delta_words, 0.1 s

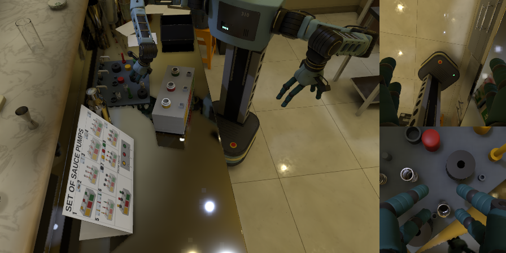R -268 919 1019, -37 90 23, 52 0 85, 33, tips 18 -25 131, 19 25 131, -19 24 131, -19 -24 131. L 381 662 634, 0 100 0, -96 0 -27, 112, tips 19 66 131, 19 -66 131, -19 -66 131, -19 66 131. Base. Camera 1000, 0 80 60, 100 0 0

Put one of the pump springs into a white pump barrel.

R down 23 away 1 close 1i500500500m500500500r500500500 L right 0 B500500500
